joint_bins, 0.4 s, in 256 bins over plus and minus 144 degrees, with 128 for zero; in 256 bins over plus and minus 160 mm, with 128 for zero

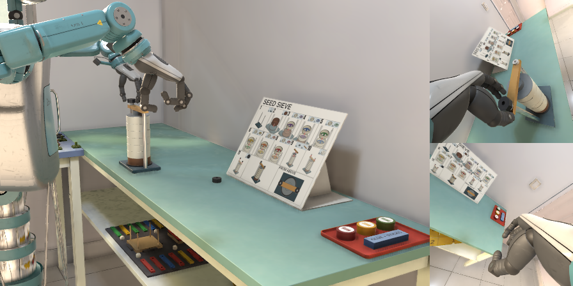R joints 82 95 -58 127 81 -71 34, 410 -401 1099, 0 0 -100, 100 1 0, 21, tips 16 21 106, 17 72 107, 6 44 74. L joints 94 98 -87 101 111 -60 -36, 406 493 1022, -1 1 -100, -84 55 1, 44, tips 15 -17 124, 24 -76 126, 6 -76 125. Torso joints 314. Base. Camera 251 -1492 1273, 24 95 -21, 97 -24 0

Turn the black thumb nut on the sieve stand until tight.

128 128 128 128 128 128 128 58 128 128 128 128 128 128 128 128 128 124 130 131 142 96 128 185 117 128 128 128 128 128 128 128 128 128 128 128 128 128
